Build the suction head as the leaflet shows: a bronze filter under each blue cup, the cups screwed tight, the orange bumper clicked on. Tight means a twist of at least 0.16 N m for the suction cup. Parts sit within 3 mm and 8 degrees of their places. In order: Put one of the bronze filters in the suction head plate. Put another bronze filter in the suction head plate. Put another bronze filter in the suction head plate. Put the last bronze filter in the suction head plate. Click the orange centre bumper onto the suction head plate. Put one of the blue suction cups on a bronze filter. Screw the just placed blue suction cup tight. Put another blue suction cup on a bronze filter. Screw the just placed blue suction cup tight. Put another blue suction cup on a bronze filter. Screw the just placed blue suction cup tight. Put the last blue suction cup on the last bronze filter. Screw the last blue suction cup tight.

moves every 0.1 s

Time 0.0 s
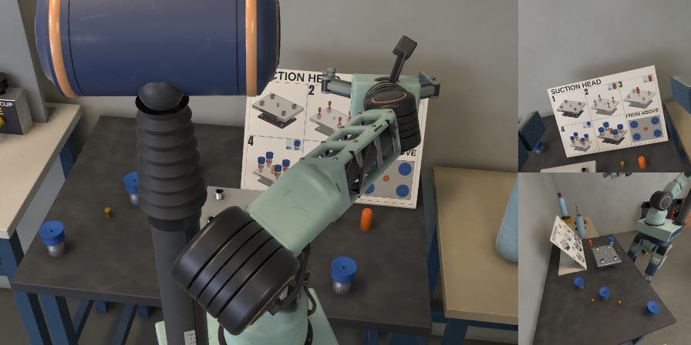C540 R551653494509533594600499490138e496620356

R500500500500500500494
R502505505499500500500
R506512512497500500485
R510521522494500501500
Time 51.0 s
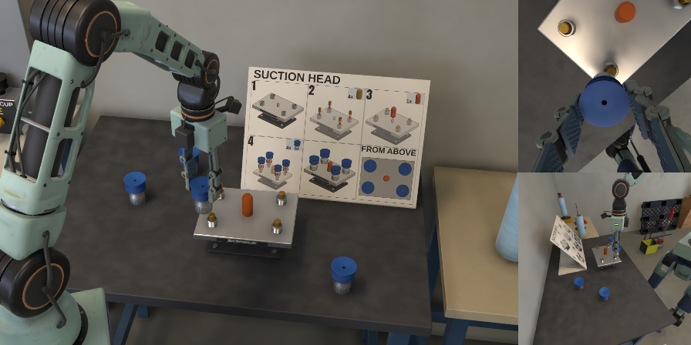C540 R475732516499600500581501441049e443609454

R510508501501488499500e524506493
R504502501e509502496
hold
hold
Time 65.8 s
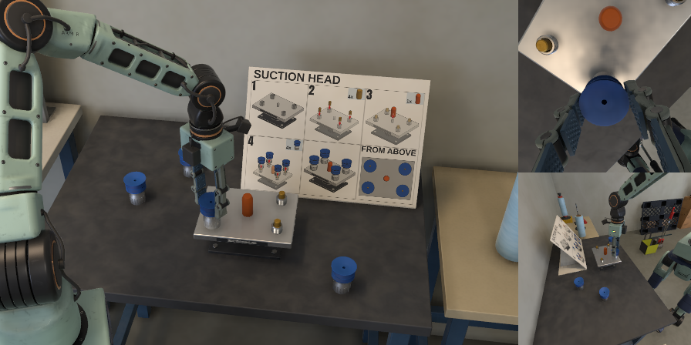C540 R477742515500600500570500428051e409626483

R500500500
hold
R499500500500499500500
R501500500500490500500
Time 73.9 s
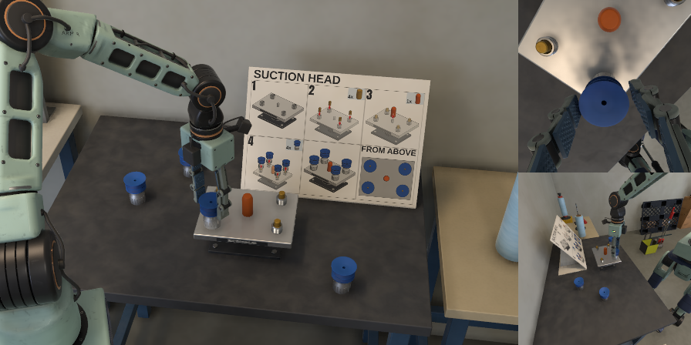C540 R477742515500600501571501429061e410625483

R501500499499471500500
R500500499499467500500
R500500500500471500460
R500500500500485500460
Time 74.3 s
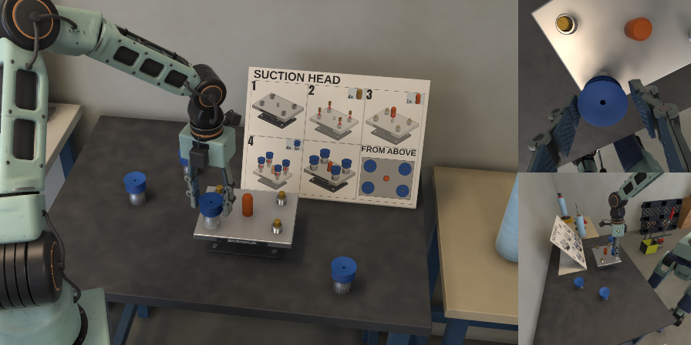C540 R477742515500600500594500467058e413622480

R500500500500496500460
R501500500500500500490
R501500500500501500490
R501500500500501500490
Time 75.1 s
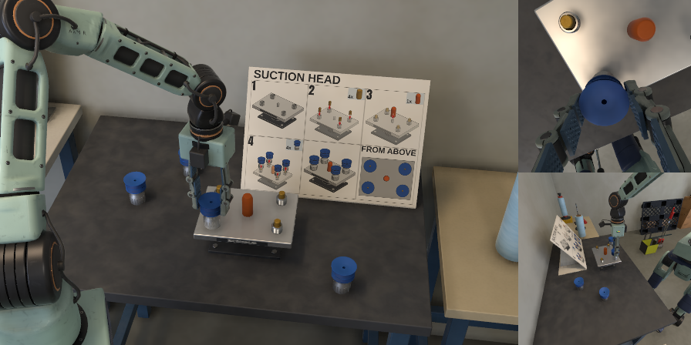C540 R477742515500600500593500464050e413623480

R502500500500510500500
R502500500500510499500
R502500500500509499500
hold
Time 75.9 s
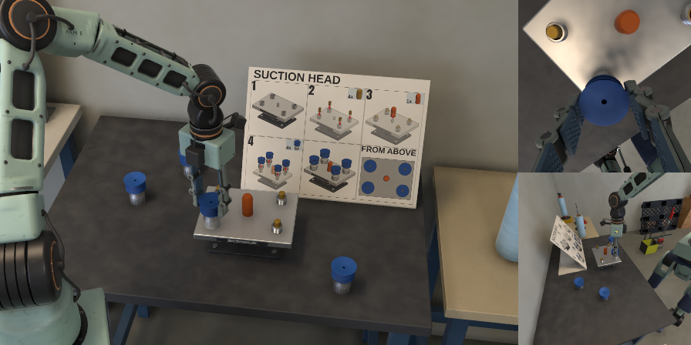C540 R477742515500600500582500443050e411624482

R502500500500512499500
R502500500500508499500
hold
hold
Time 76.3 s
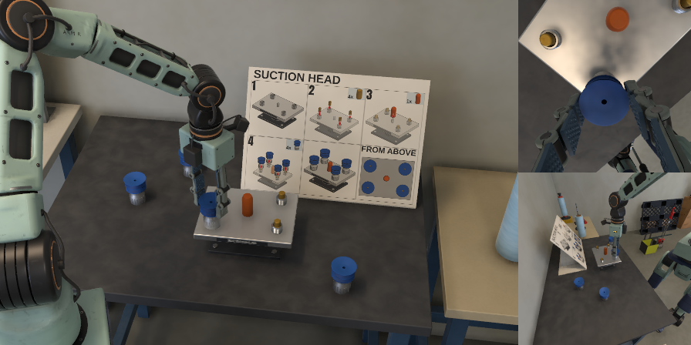C540 R477742515500600500576500435050e410625482

R500500500500500500500
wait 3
R500500500500500500515
R500500500500500500511
hold
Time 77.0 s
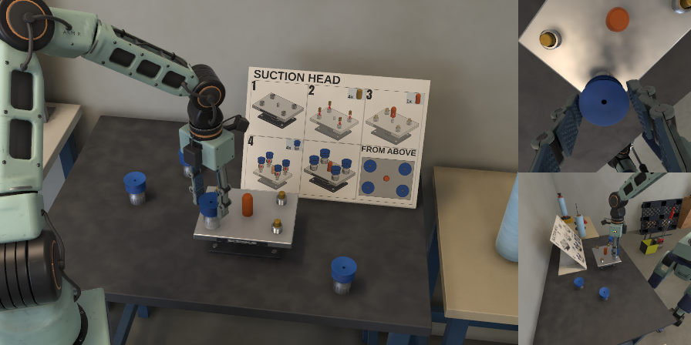C540 R477742515500600500576500435060e410625482

hold
R500500500500499500500
R501500500500489500500
R502500500500476500500
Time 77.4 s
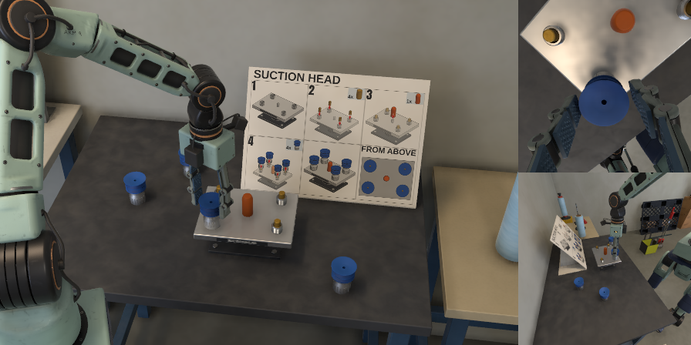C540 R477742515500600500583500445061e411624482

R502500500500468500500
R500500500500467500460
R500500500500478500460
R500500500500491500460
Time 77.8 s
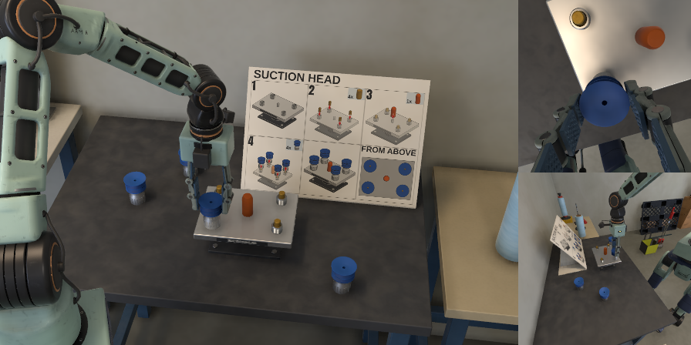C540 R477742515500600500598500481050e415621479

R501500499500499500490
R501500499500501500490
R501500499500501500490
hold
R501500499500505500500
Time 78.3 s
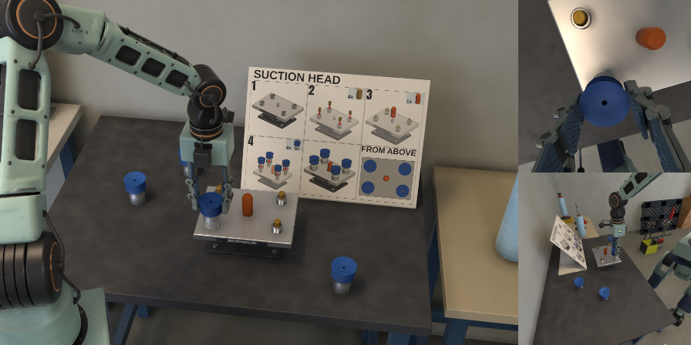C540 R477742515500600500598500481050e415621479

R501500499500511500500
R501500499500514500500
R501500499500514500500
R501500499500510500500
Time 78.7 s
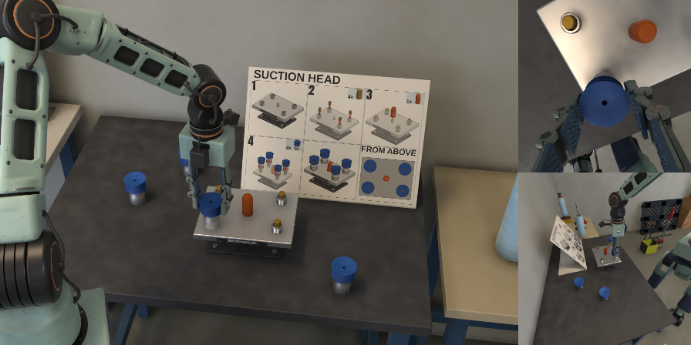C540 R477742515500600500594500465050e413622480

hold
hold
R501500499500506500500
R501500499500511500500
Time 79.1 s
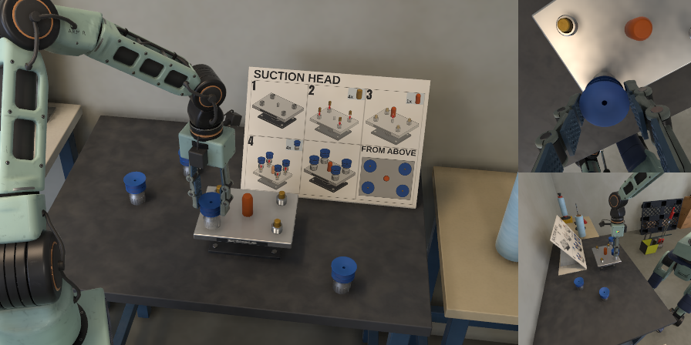C540 R477742515500600500591500459050e413623481

R501500499500513500500
R501500499500513500500
R501500499500508500500
hold
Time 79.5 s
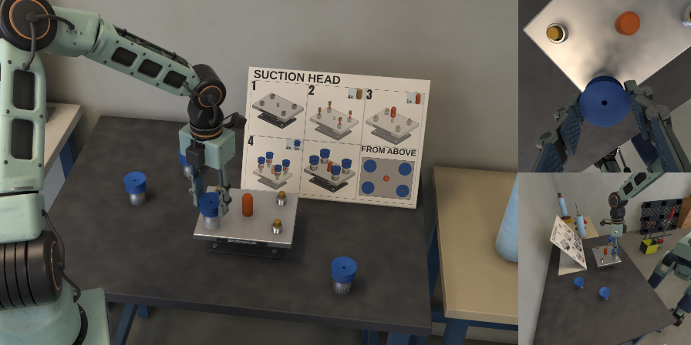C540 R477742515500600500584500446050e412624482

hold
R501500499500501500514
R501500499500501500511
hold
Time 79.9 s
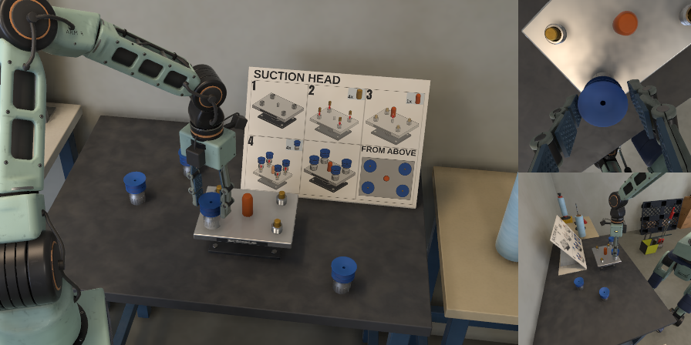C540 R477742515500600500583500445061e412624482

R500500500500501500500
R500500500
hold
hold
R500500500500475500500
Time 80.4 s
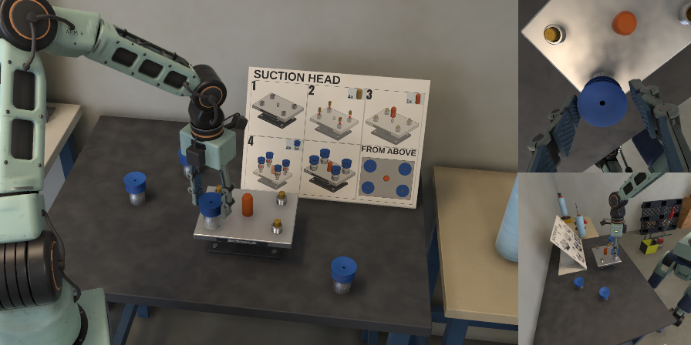C540 R477742515500600500583500444061e412624482

R500500500500450500500
R500500500500443500500
R500500500500442500500
R500500500500441501500
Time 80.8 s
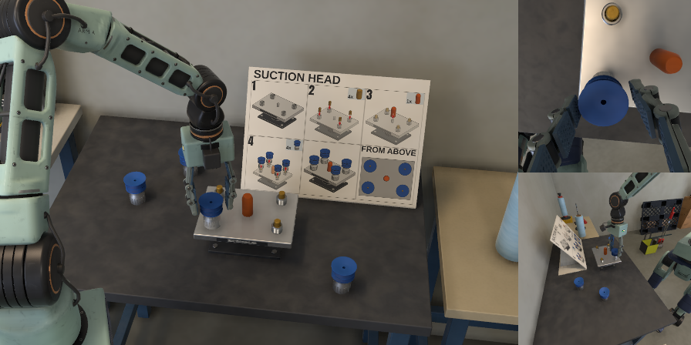C540 R477742515500600500594500534061e418619476

R500500500499442501500
R500500500500442500500
R499500500500441500500
R500500500500441501500
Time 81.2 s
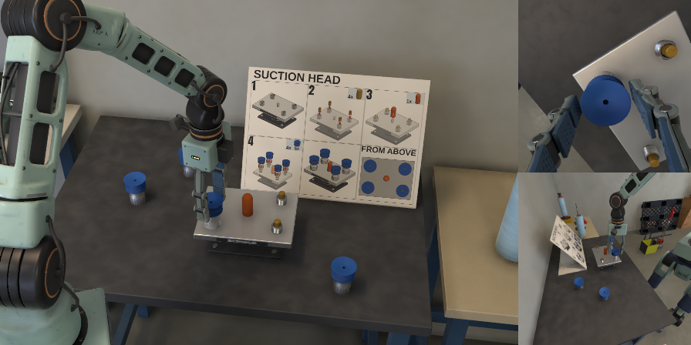C540 R477742515501600500542500591061e425616471

R500500500500442501500
R500500500500442501500
R500500500500442500500
R500500500500442500500
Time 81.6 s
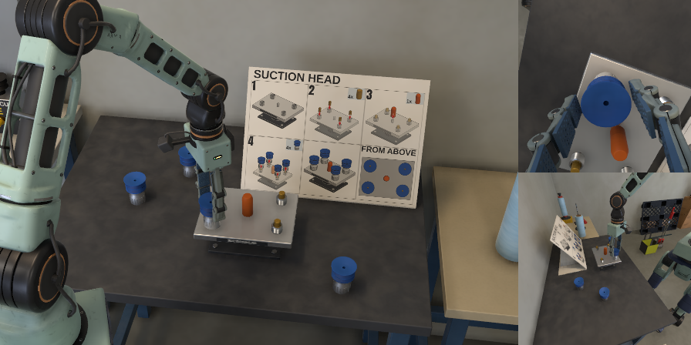C540 R477742515500600500446500584061e432614467

R500500500500443501500
R500500500500442501500
R500500500500442500500
R499500500500442500500
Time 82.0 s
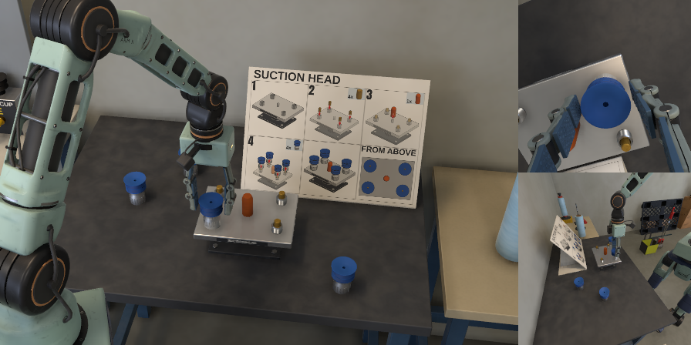C540 R477742515500600501401500510061e439613463

R500500500500442501500
R500500500499442501500
R500501500500442500500
R499501500500442500500
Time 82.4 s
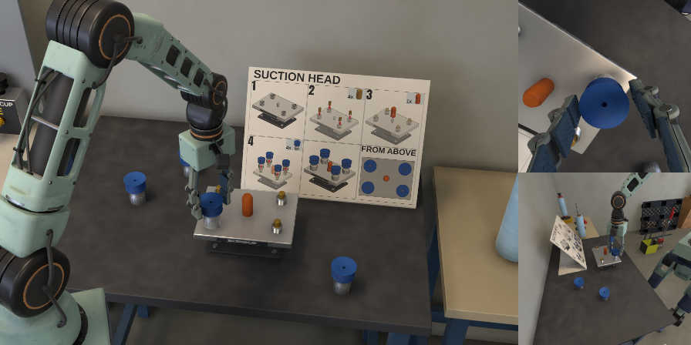C540 R477742515500600500430500429061e445613459

R500500500500442501500
R500500500500441501500
R500500500500441500500
R500500500500442500500
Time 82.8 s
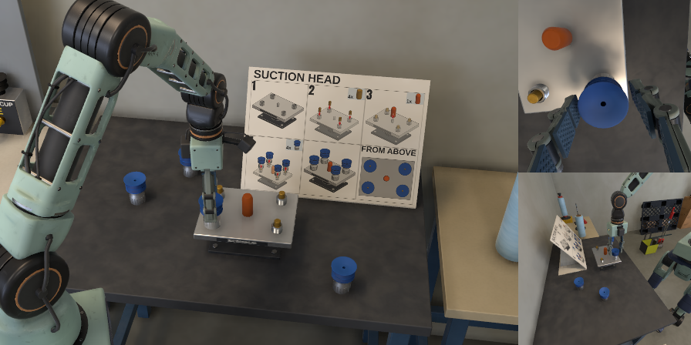C540 R477742515500600500501500400061e451613456

R500500500500442501500
R500500500500442501500
R500500500500446501460
R500500500500466500460
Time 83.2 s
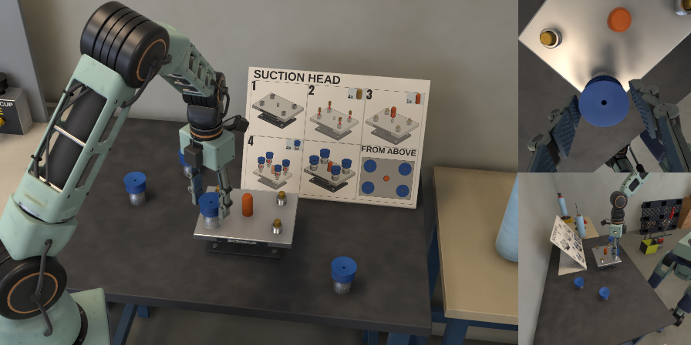C540 R477742515500600500581500441061e457615452

R500500500501489500460
hold
hold
R500500501500500500460
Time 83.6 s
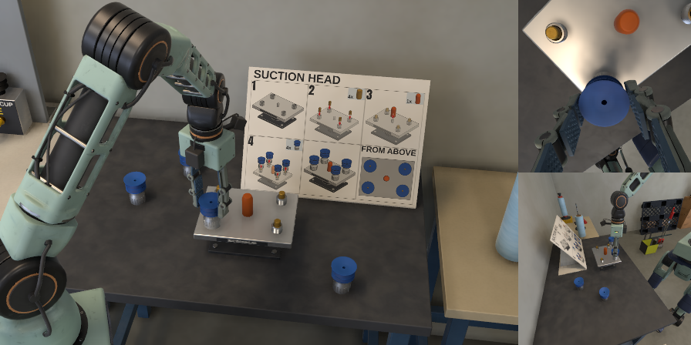C540 R477742515500600501583500444050e458615451

R500500501499500500460
R500500500500500500490
R500500500500504500490
R500500500500525500490
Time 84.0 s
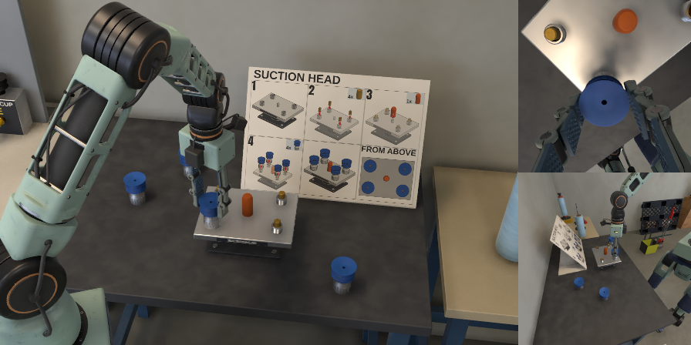C540 R477742515500600500582500443050e458615451

R500500500500547500500
R501500500500557499500
R501500500500558499500
R501500500499559500500
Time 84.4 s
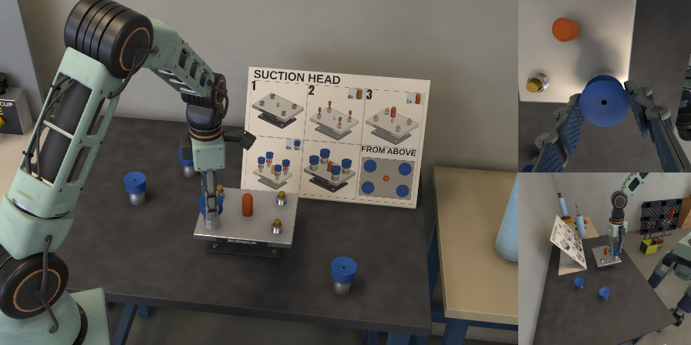C540 R477742515500600501516501401050e452613455

R501500499499559500500
R501500499499558499500
R501500498499559499500
R501500498499558500500
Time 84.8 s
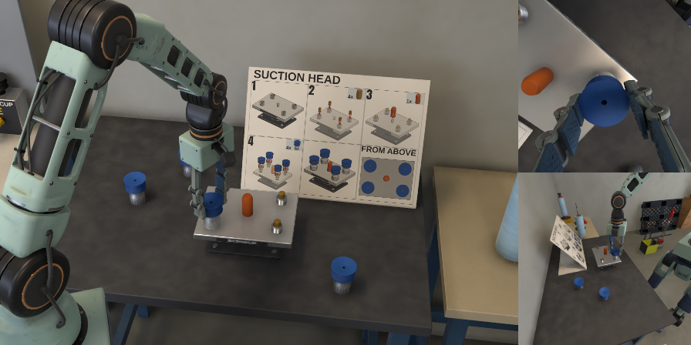C540 R477742516500600501425500434050e445613459

R501500498499559500500
R501500497499558499500
R501500497499558499500
R501500497500559500500
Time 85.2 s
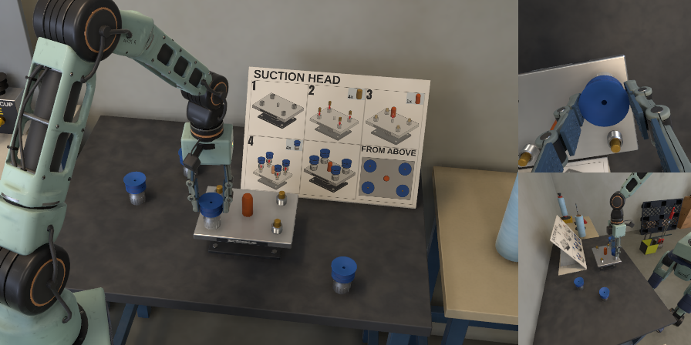C540 R477742516500600501402500518050e440613463

R500500497500559499500
R500500497499558499500
R500500497499558500500
R500500497499558500500
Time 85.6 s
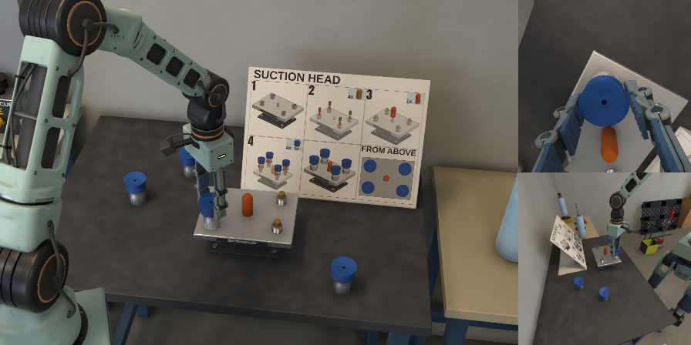C540 R477742516500600501452499588050e434614467

R499500497499558499500
R499500498499559499500
R499500498499559500500
R499499498499559500500
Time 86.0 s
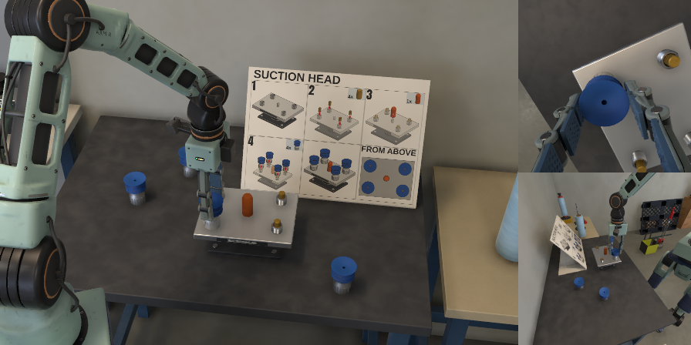C540 R477742515500600501540499592050e427615471

R499499499499558500500
R500499499499558500500
R500499499499559500500
R500499499499558499500
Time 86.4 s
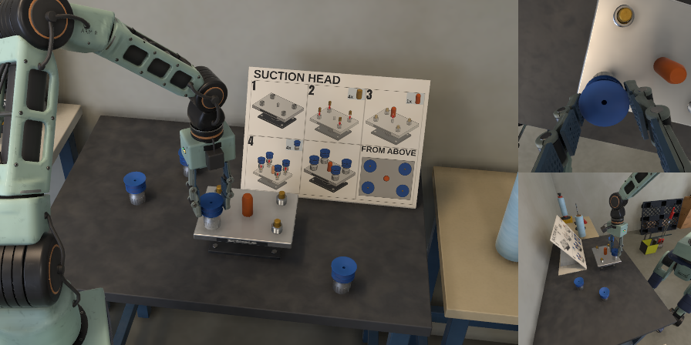C540 R477743515500600500596500527050e420619476

R500499500500558499500
R501499500500559499500
R501499500500555499500
R502498500500534499500
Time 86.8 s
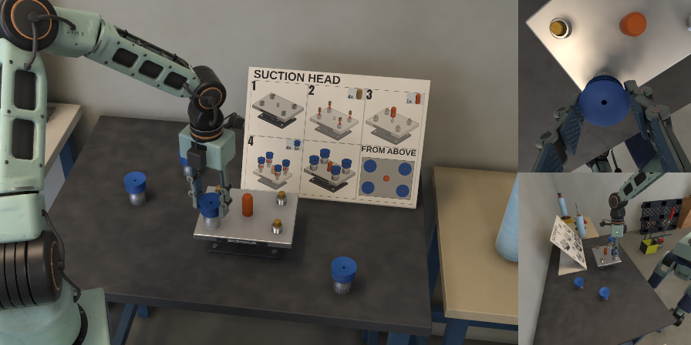C540 R477743515499600500585501447050e412624481

hold
hold
hold
R500500500500500500500
hold
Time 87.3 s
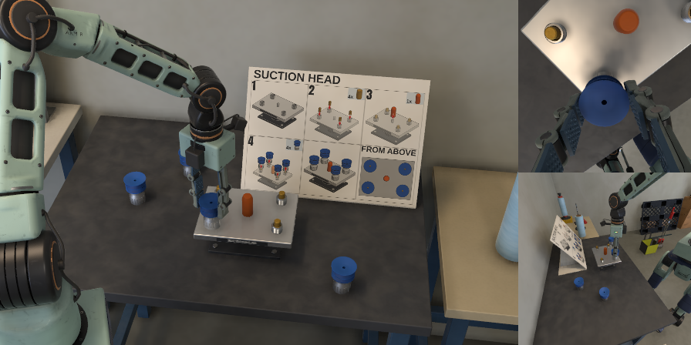C540 R477743515499600500583501444050e411624482

hold
hold
R500500500500499500515
R500500500500500500511
R500500500500500500500
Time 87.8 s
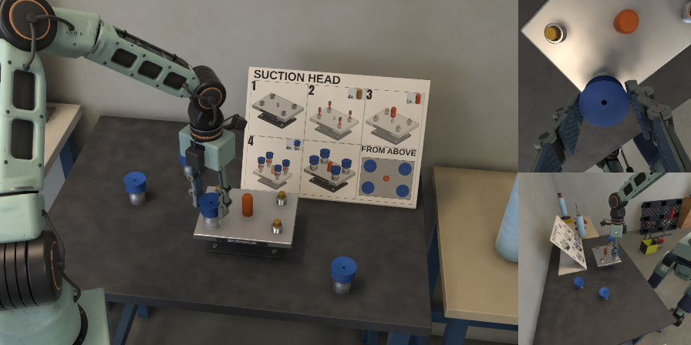C540 R477743515499600500583501444052e411624482

hold
R500500500500490500500
R501499500500467500500
R502499499500449500500
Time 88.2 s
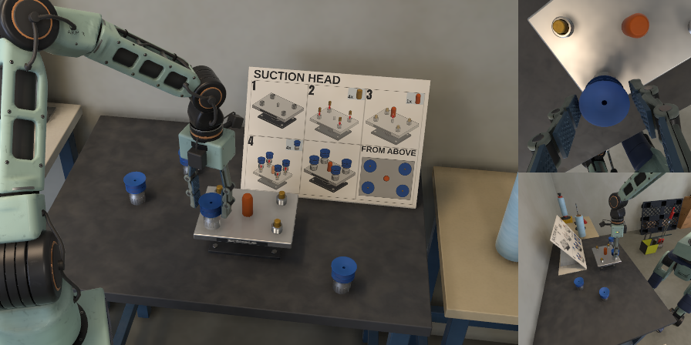C540 R477743515500600500590501455061e413623481

R501499499500443500500
R500500500500442500500
R500500500500442500500
R500500500500442500500
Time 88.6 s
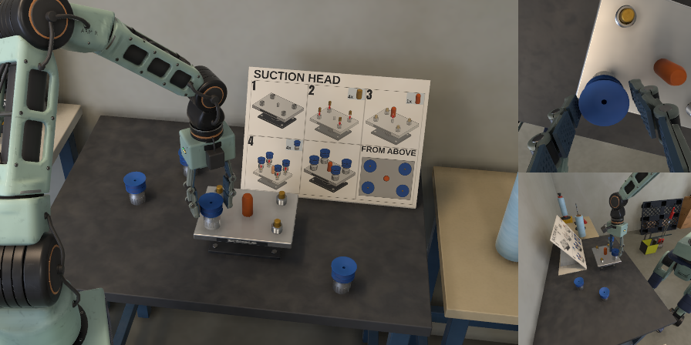C540 R477742515500600500587500550061e421618475

R500500500500442501500
R500500500499442501500
R500500500499441500500
R500500500500442501500
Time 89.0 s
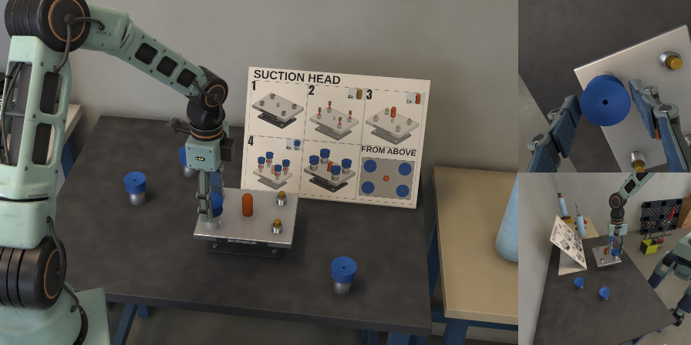C540 R477742515500600500515500599061e427615471

R500500500500442501500
R500500500500442501500
R499500500500442501500
R500500500500451500460
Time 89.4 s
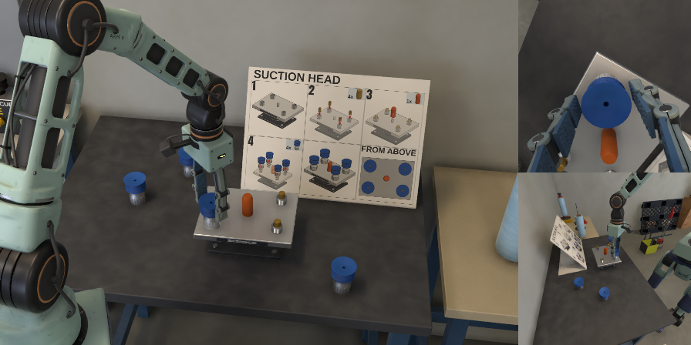C540 R477742515500600500440500580061e434614466

R500500500500474500460
R500500500500493500460
R500500500
R500500500
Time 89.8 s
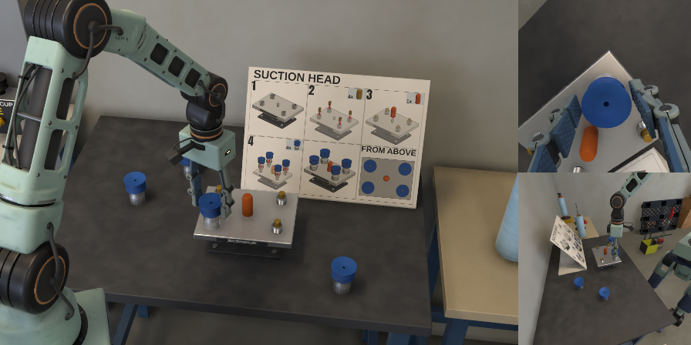C540 R477742515500600500417500555061e436613465

hold
R500500500500500500460
R501500500500500500460
R501500499500500500490
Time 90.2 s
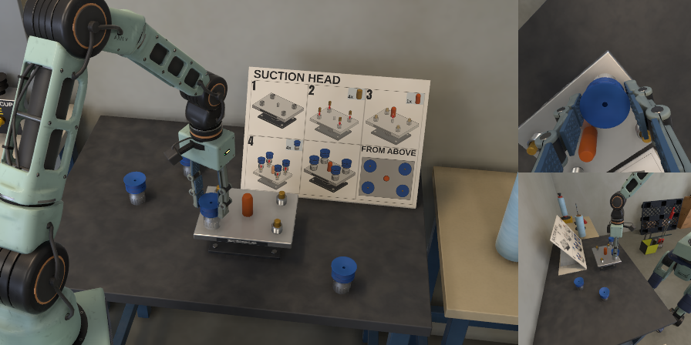C540 R477742515500600500417500555050e436613465

R501500500500500500490
R501500499500509500490
R501500499500531500500
R501500499500548500500
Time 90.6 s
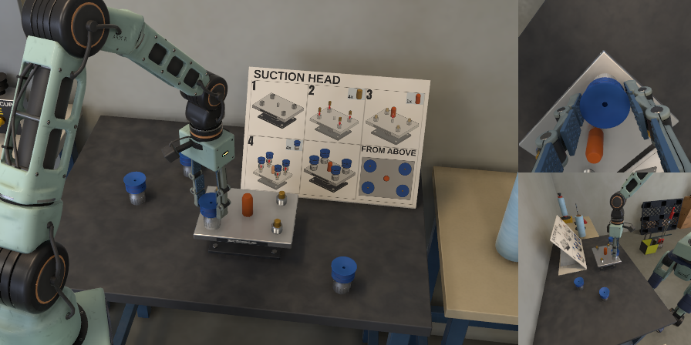C540 R477742515500600500430500572050e434613466

R501500499500554500500
R502500499500556499500
R502500499500556499500
R502500499500556499500
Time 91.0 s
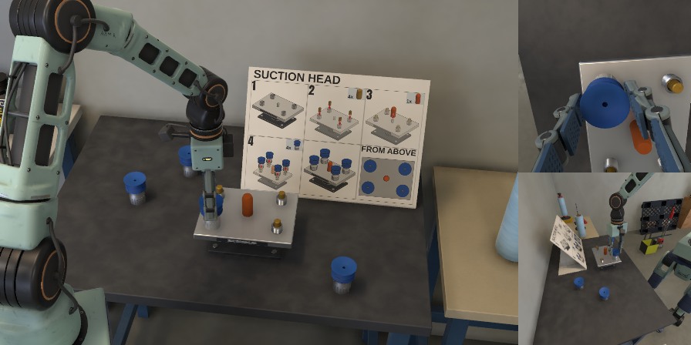C540 R477742516500600500505500600050e429615470

R502500498500555499500
R502500498500555499500
R502500498500555499500
R502500498500556499500
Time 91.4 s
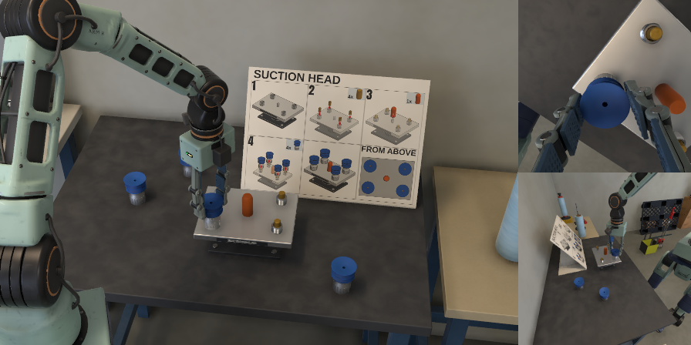C540 R477743516499600500577500564050e422618474

R502499498500556499500
R502499497500553499500
R502499497499546498500
R501499497499537499500
